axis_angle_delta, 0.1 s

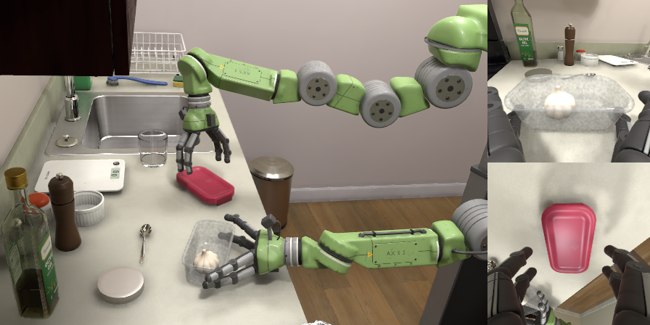R 623 -447 79, -1 25 -97, -97 -23 -5, 110, tips 19 -63 147, 18 63 147, -18 64 147, -18 -63 147. L 736 -145 39, 79 -59 -17, -60 -80 0, 126, tips 18 101 127, 18 -103 128, -18 -80 144, -18 82 143. Camera 1100 555 680, -45 -76 -47, -87 48 7

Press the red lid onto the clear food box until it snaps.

right position: 0.0 0.0 0.0; rotation: -0.73 -0.32 0.61 0.1; thumb: 0.0 0.1 0.0; index: 0.0 0.0 0.0; middle: 0.0 0.0 0.0; ring: 0.0 0.0 0.0
left position: 0.0 0.0 -0.1; thumb: 0.0 0.1 -0.1; index: 0.0 0.0 0.0; middle: 0.0 1.7 0.6; ring: 0.0 -1.5 0.6
